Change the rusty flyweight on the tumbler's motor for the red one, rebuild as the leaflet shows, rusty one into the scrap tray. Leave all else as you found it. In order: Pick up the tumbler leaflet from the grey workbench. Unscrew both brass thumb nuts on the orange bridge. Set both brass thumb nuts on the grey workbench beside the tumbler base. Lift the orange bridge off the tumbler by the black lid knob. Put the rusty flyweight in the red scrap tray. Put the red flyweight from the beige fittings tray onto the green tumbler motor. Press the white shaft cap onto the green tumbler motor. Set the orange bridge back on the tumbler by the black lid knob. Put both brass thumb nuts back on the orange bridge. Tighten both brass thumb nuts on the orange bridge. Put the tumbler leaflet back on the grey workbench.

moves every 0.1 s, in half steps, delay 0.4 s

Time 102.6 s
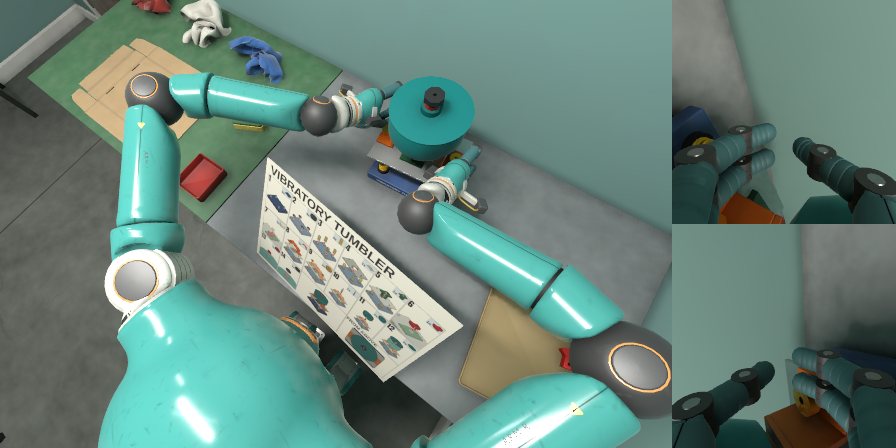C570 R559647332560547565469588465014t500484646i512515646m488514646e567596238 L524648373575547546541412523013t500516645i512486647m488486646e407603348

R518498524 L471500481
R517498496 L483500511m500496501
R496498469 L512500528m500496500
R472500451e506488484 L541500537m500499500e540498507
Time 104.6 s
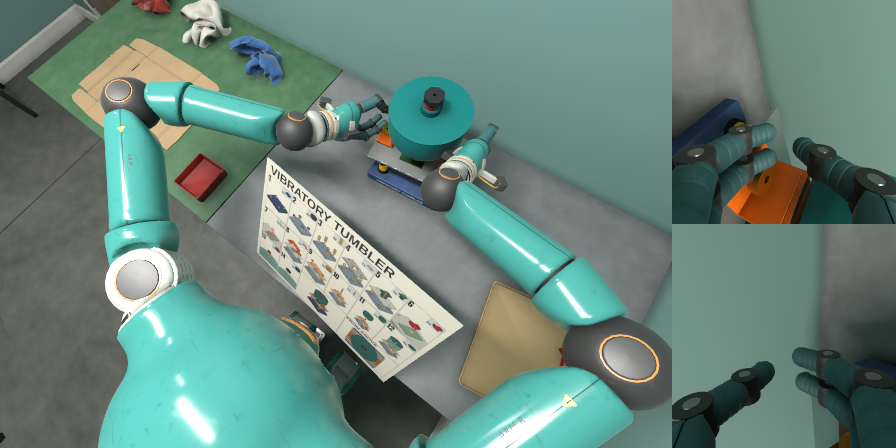C570 R568647342557547567471588463015t500484646i512515646m488517647e566598239 L512648366576547546541412523013t500516645i512486647m488486647e395603347

R457500483 L544500502
R465500516 L527500475e532496501
R490500533 L498500468e502492499
R507498543m500501500 L480500458
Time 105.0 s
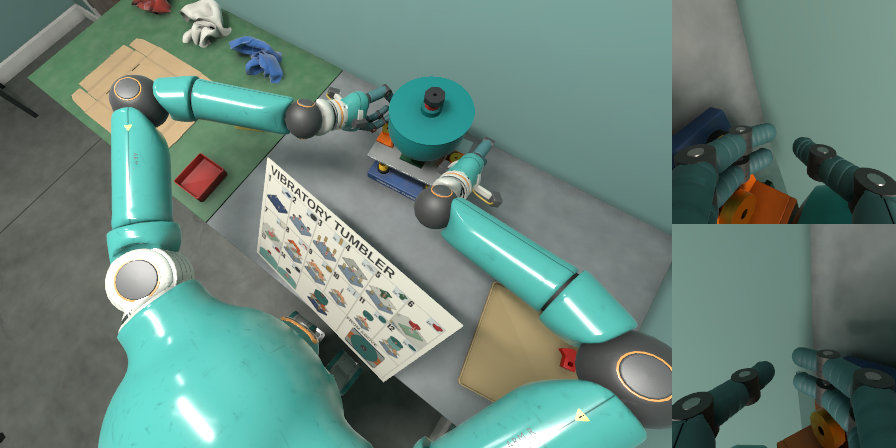C570 R563647333558546567470589465014t500484646i512515646m488515647e568596235 L519648373576547545540412524014t500516645i512486647m488484647e402603348

R517498551 L469500453
R518500553 L465500454
R515500552 L465500451
R517500547 L464500457
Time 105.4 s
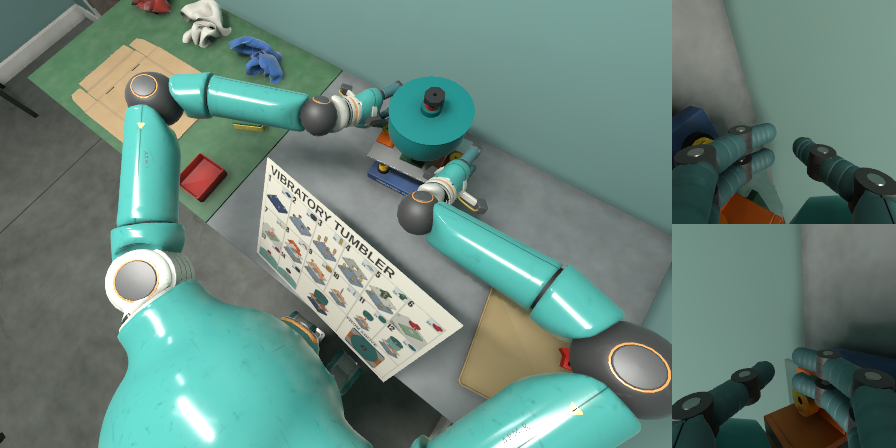C570 R558647332559547565469588465014t500484646i512515646m488514646e567596238 L524648373575547546541412523013t500516645i512486647m488486646e407603348

R523500521e498502504 L468502485m500497501
R527502490m500498500 L475504517
R509510456m500498500 L483510533m500497500
R484520439 L495518529m500499500e500502500
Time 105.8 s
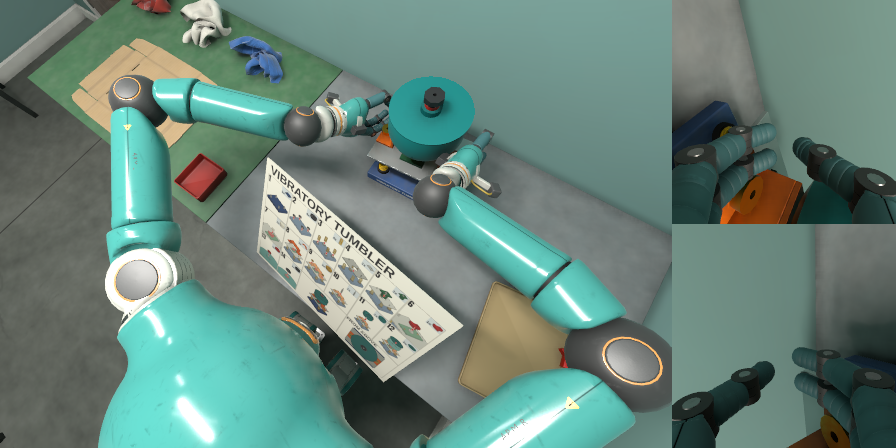C570 R565647340558547566470588463015t500484646i512515646m488516646e566598239 L515648367575547547541412522013t500516645i512486647m488487646e399603347

R472520447 L505520518m500501500
R476514463 L507514510m500501500
R486508483 L505508504
hold
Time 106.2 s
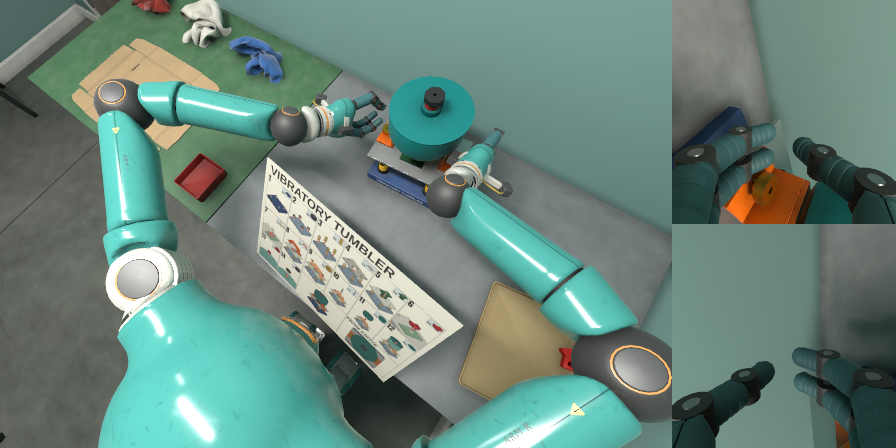C570 R569647338557547567470588464014t500484646i512515646m488515647e569598236 L510649369576547545540412524014t500516645i512486647m488484647e393603346

L500500500
hold
R499500498 L501500502
R496496498 L512496507
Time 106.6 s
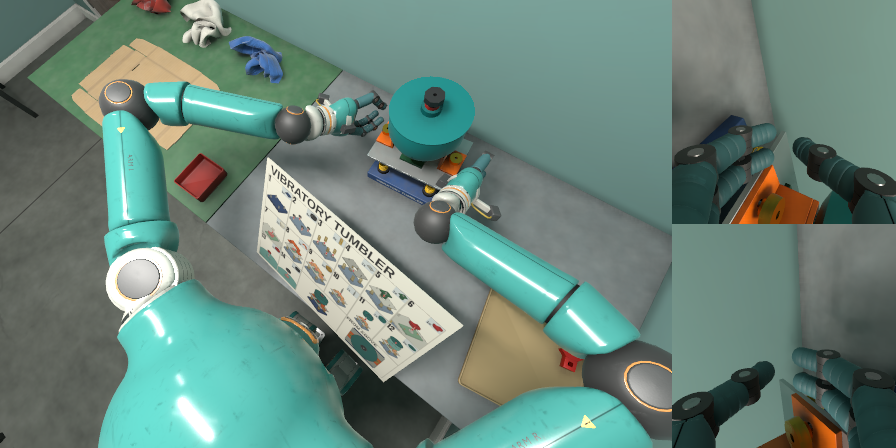C570 R564651329558546567470589465014t500484646i512515646m488515647e571599233 L511652372576547545540412524014t500516645i512486647m488485647e395604347

R496490498 L527490511500498500500
R493484497500498500500 L540484517
R491482497500496500500 L547482520500498500500
R487484502e494484502 L542484508500498500500
R481490510 L534490494e537494502
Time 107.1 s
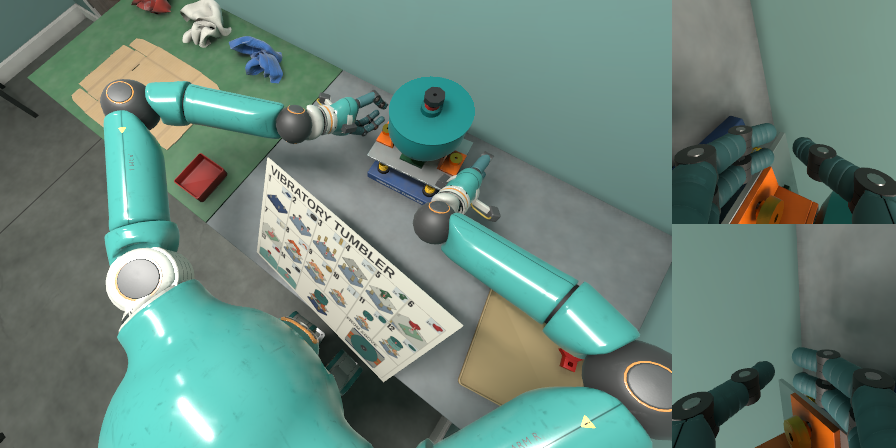C570 R564650329558547567469589465014t500484646i512515646m488515647e570598233 L512652372576547545540412524014t500516645i512486647m488485647e396604347

R471496522 L529496478500498500500e532492501
R469498530 L523498466
R490500533 L499502462
R506500542501496502500m500501500 L484502453
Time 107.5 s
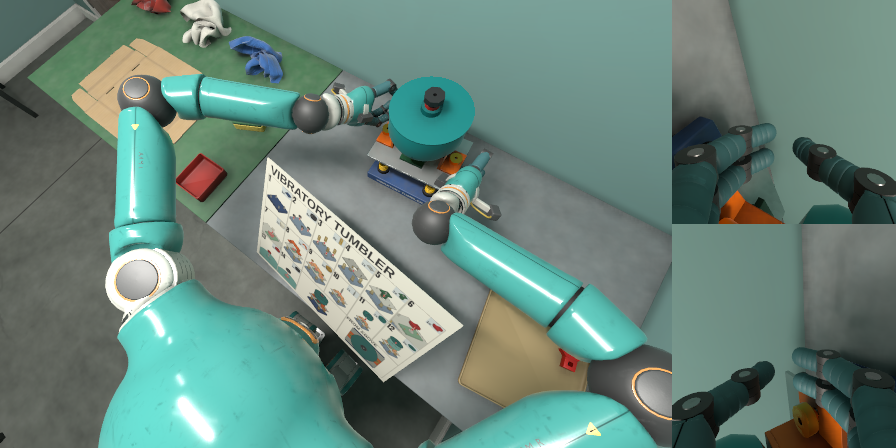C570 R562647329557546568470589465014t500484646i512515646m488515647e570596232 L521648375575547546540412525014t500516645i512486647m488485647e404604348

R513498549m500501501 L474502450
R515498552 L471502449m500498500
R515500552 L470502451
R515500548e485506524 L469500453m500497500
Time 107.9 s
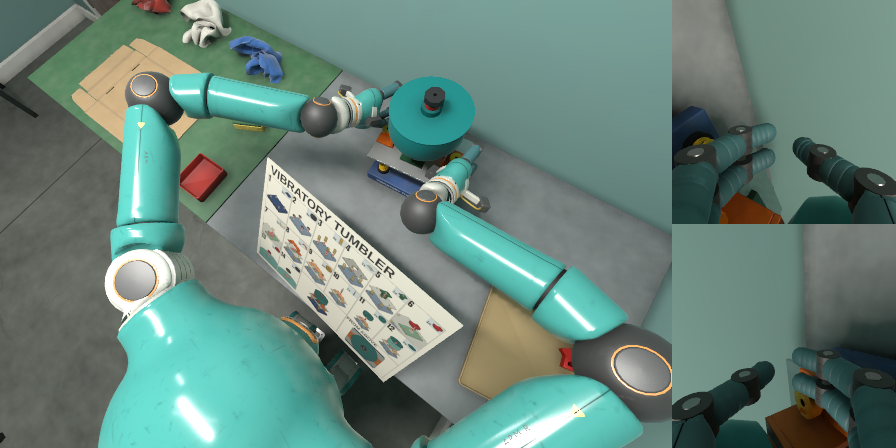C570 R559647333558547566470588464014t500484646i512515646m488514646e567596237 L523647373574547548541412524013t500516645i512486647m488486647e407603348

R517500522 L474500479m500496500
R517498493m500498500 L484502508m500496501e482494495
R498498468 L512502528e510496501
R474500450 L543500539m500497501e540500507
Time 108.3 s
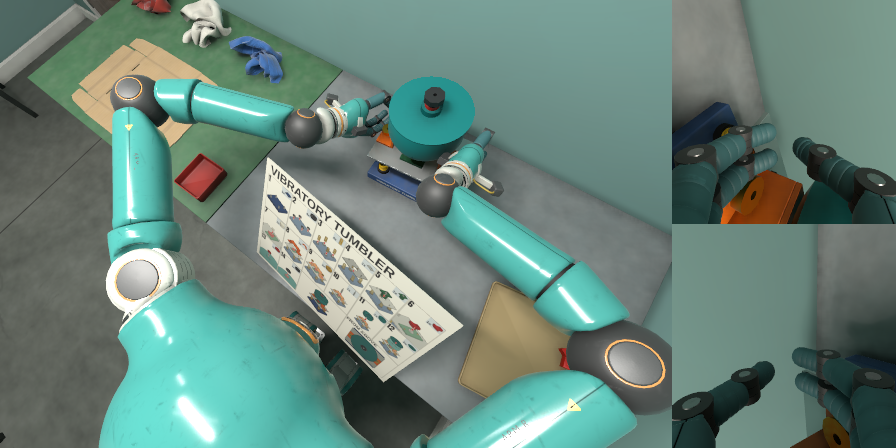C570 R566647340557548567471588462015t500484646i512515646m488517647e567598238 L515648367574547548541412523012t500516645i512486647m488487646e399603347

R459502445 L559502538m500501500
R458500451 L558498533
R458502480 L545502503
R464500514 L528500474
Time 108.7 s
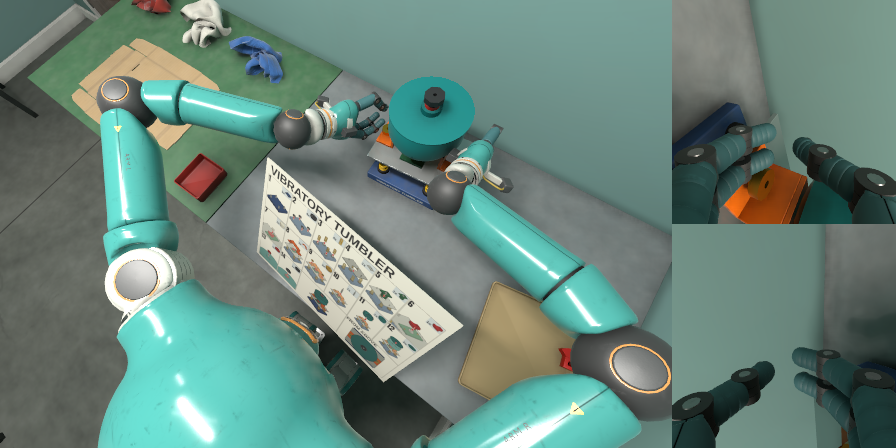C570 R568646340556547569471588463014t500484646i512515646m488515647e568597236 L512647368575547547540412525014t500516645i512486647m488484647e396602347

R489500534e483502528 L500500464
R507500543e487500520 L483500456e486494497
R514498551 L474502450
R515498552 L470500451
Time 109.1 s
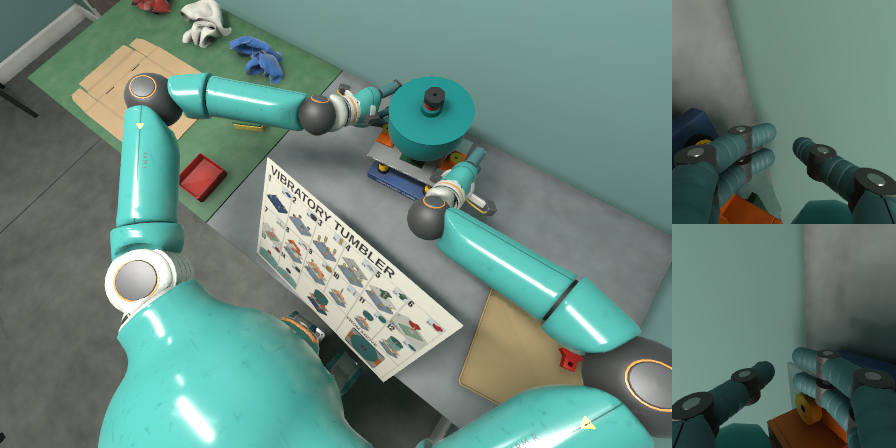C570 R559646331556547568470589464014t500484646i512515646m488515647e569596235 L524648374574547547540412525013t500516645i512486647m488485646e407603348

R515498552m500500499 L467502447m500497501
R515498548 L468500452m500496501
R518498524 L474498479m500496501
R518500495m500498500 L484502508
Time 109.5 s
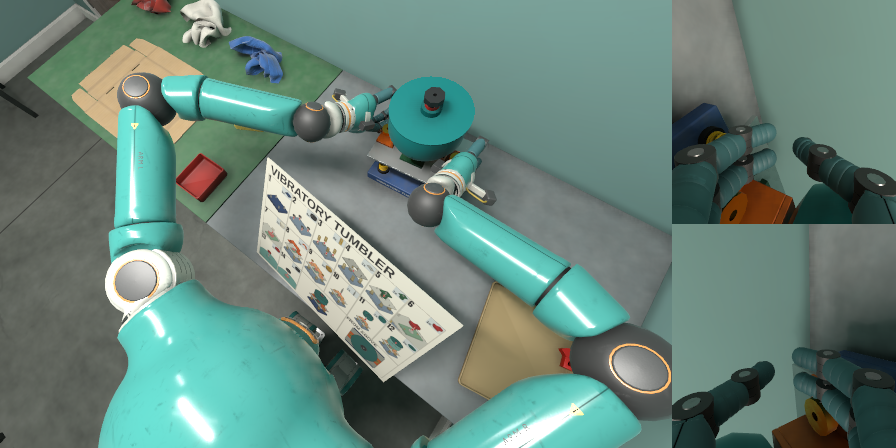C570 R562647336558547567471588463014t500484646i512515646m488515647e567596238 L520648370574547548541412523012t500516645i512486647m488487646e404603348

R501500468m500497500e509492482 L510502527m500495501e510498501
R475500452m500498500e507486481 L541500537e540496507
R459498445m500499500e504486485 L559500538m500501500
R457500449 L558500533
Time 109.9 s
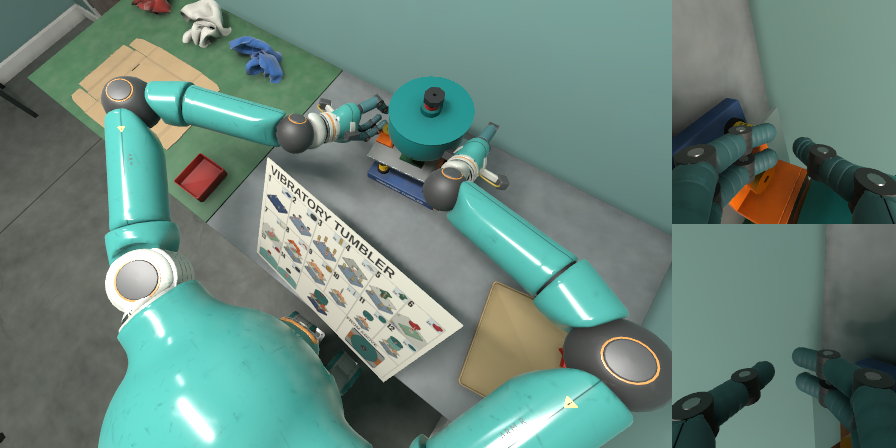C570 R568647343555547568471588462015t500484646i512515646m488517646e567598238 L512647365574547548540412524012t500516645i512486647m488488646e396603347

R457500483m500501500 L545502503
R463500517 L529500476
R489502534 L502500463
R506500542m500501501 L482498452
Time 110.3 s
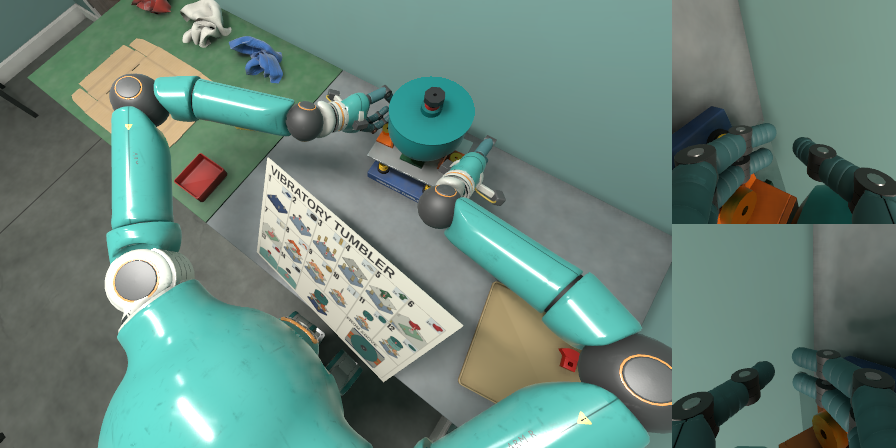C570 R563646334556547568470588464014t500484646i512515646m488514646e569596234 L519648372575547547540412525014t500516645i512486647m488484647e402602348

R513498549e489506519 L471498445m500497500
R515498552e487504520 L466498446e473492496
R515498552m500500501e487508523 L465500444m500495500
R517498547e487508523 L467498450m500494501
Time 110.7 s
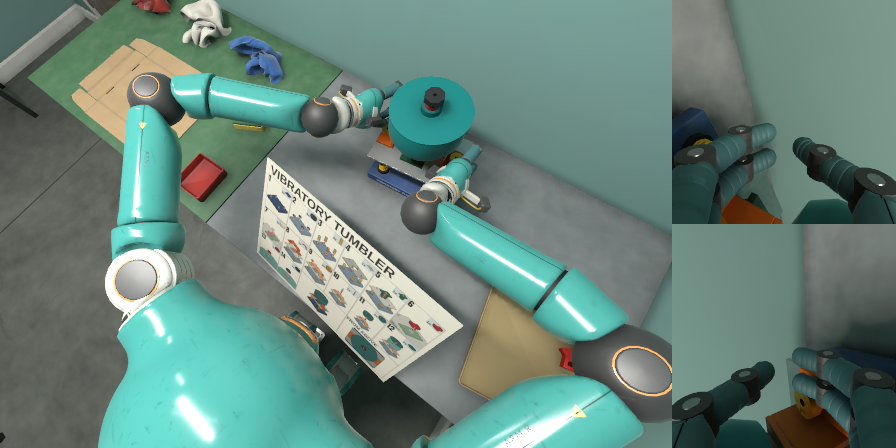C570 R559647333558547566470588464014t500484646i512515646m488514646e567597237 L524648373574547548541412524012t500516645i512486647m488487646e407603348

R522500519 L470500479m500494501
R527502487m500497500 L472502509m500493501
R511512455 L482510527
R486520439 L495518529m500499500
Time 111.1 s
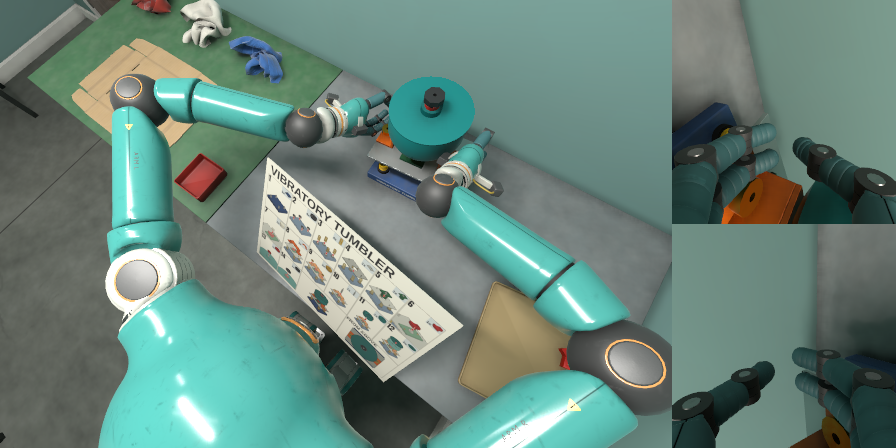C570 R566647340557547567471588462015t500484646i512515646m488517647e567597238 L515648367574547548540412523012t500516645i512486647m488488646e400602347

R473520448m500500499 L505520518m500502500
R476514463e507500488 L507514510m500503500
R487506480e499494498
L501502502
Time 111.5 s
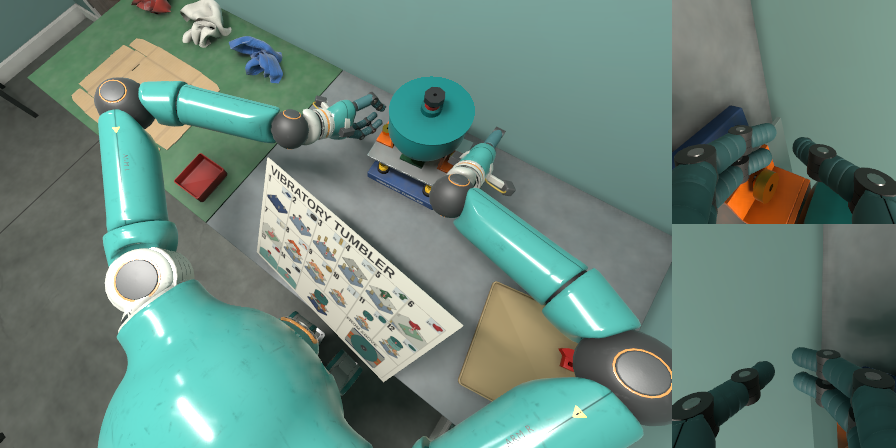C570 R569647338556547568471588464014t500484646i512515646m488515647e569598235 L510649368575547547540412525015t500516645i512486647m488482647e394603346

hold
hold
R496496498 L513494506
R492490496 L528490513
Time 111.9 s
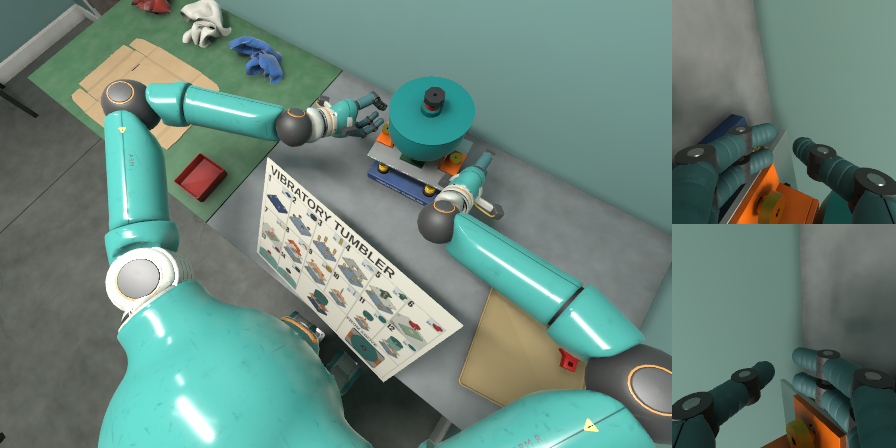C570 R565650330556546568470589464014t500484646i512515646m488514646e571598232 L511652371575547547540412525014t500516645i512486647m488484647e395604347

R491484494 L540484521
R489482495 L546484522e545488503
R484486501 L544486512e540488502
R478492507 L536490496
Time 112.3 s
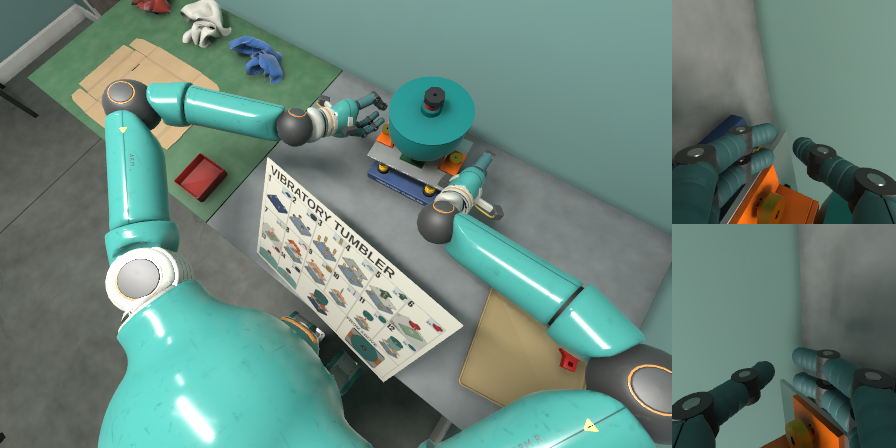C570 R564650330557547568470588464014t500484646i512515646m488515646e571598232 L512651372575547547540412525014t500516645i512486647m488485647e396604347

R470496520 L529496478
R469498530 L523498466
R492502534 L501502461
R506500542m500502501e489504519 L482500452
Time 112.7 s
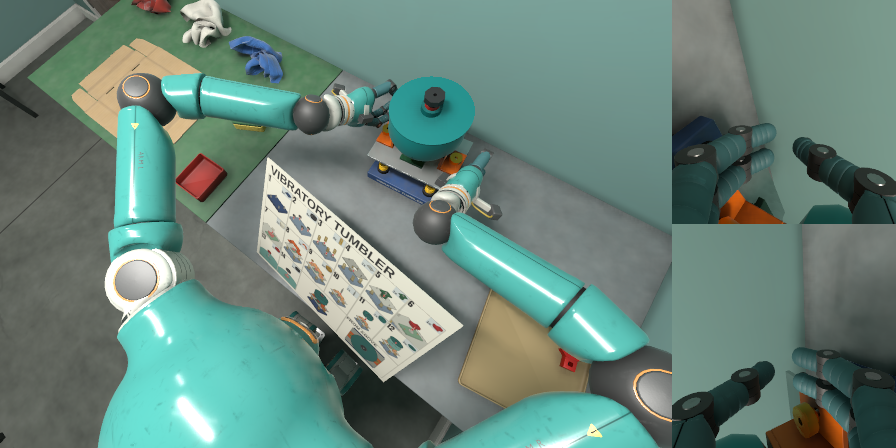C570 R562647329557547568470588464014t500484646i512515646m488515646e570596232 L521648375575547547540412525014t500516645i512486647m488485647e405603348

R513500544m500505502e487502520 L472500447
R513498549m500503502 L469500446
R513498549 L467500443m500495501
R514500543 L467500447
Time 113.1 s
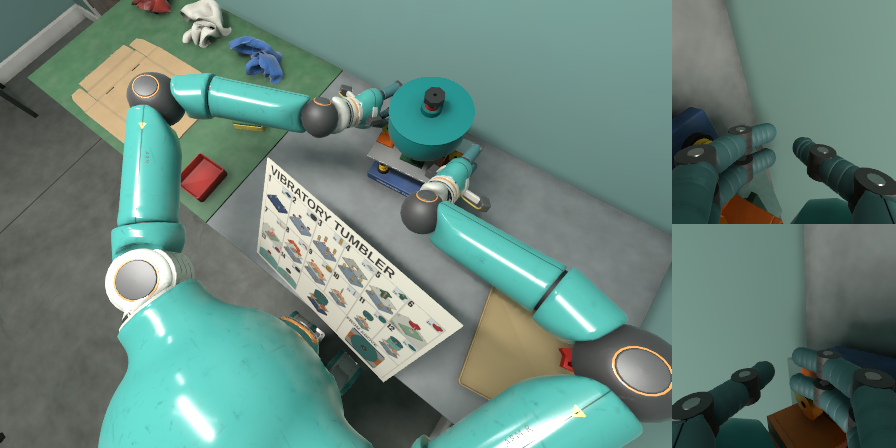C570 R559646333558547567470588464012t500484646i512515646m488511645e567597237 L523648373574547548540412524013t500516645i512486647m488487646e407603348

R515498519 L471500474m500494501
R515498490 L482500502m500494501
R498500465e509494482 L511500524m500494500e507492500
R474502450m500499500e510490479 L541500537m500498500
